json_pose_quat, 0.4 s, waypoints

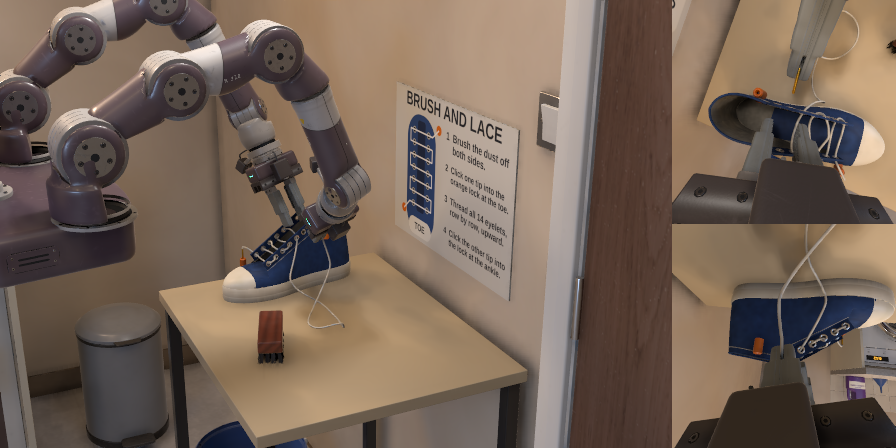R 520 -84 132, 16 74 -66, -97 0 -24, 2. L 518 -1 140, 22 -39 -89, -97 -7 -21, 26. Base. Camera -353 -1557 782, 50 80 -35, 85 -53 -1
{"right": {"position": [0.520, -0.084, 0.132], "rotation": [0.360, -0.676, 0.609, 0.206], "gripper": 0.002}, "left": {"position": [0.518, -0.001, 0.140], "rotation": [0.063, 0.696, -0.680, 0.221], "gripper": 0.026}, "base": [0.000, 0.000, 0.000]}

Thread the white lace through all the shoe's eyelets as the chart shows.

{"right": {"position": [0.521, -0.079, 0.128], "rotation": [0.378, -0.668, 0.604, 0.215], "gripper": 0.000}}
